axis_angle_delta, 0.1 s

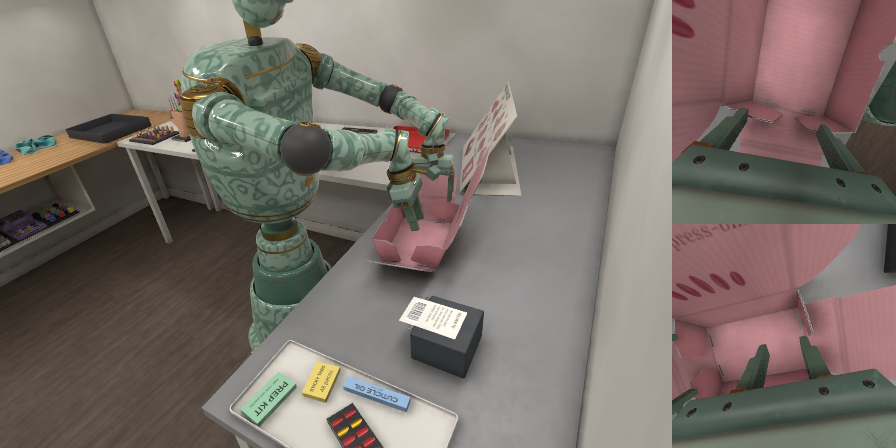R 489 -83 122, 24 2 -97, -1 -100 -2, 43. L 487 112 90, 0 -15 -99, -100 3 -1, 96. Base. Camera 691 -937 671, -39 76 -52, 92 38 -13

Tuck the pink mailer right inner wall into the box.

right position: -0.4 -5.7 1.4; rotation: 0.95 0.16 0.25 5.2; gripper: 3.3
left position: -0.2 0.0 -1.0; rotation: 0.99 -0.03 -0.14 0.3; gripper: 9.7
base: 0.0 0.0 0.0
